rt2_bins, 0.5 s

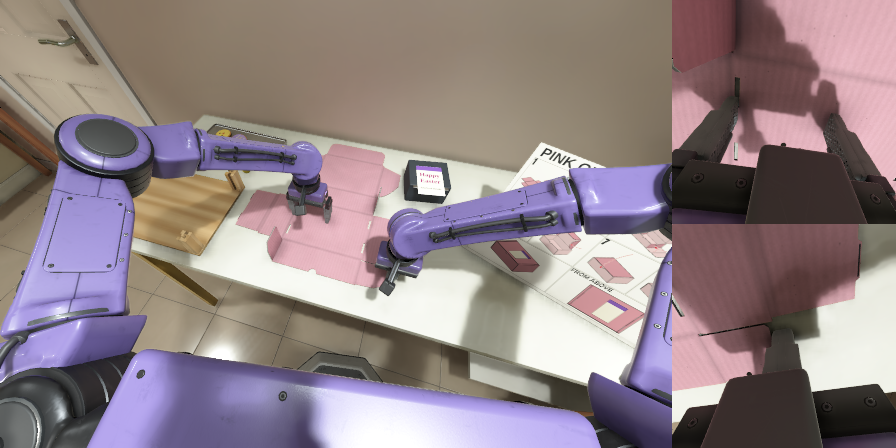R 378 -101 12, 0 -1 -100, -17 -98 1, 0. L 545 137 15, 0 0 -100, -17 -99 0, 94. Base. Head 7 56. Camera 118 8 618, 55 7 -83, 12 -99 0

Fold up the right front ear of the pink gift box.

0 128 132 135 128 128 128 254 128 128 128 128 128 128 0 128 128 128 128 128
